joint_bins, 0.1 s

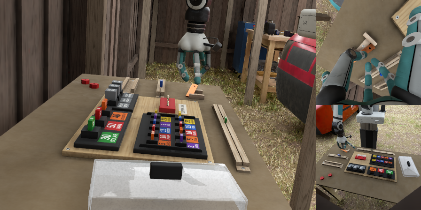R joints 25 38 119 -5 23 -7, 458 -194 926, -1 -3 -100, 97 -23 0, 18, tips 0 -18 147, 113 -36 129, 9 12 147, -11 14 146, -112 -37 130. Torso joints 814. Base. Camera 592 1028 1153, -3 -96 -26, -100 0 8

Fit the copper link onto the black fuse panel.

128 130 127 121 126 135 63 128 127 128 128 128 128 129 130 128 128 129 129 128 128 128 128 128 128 128
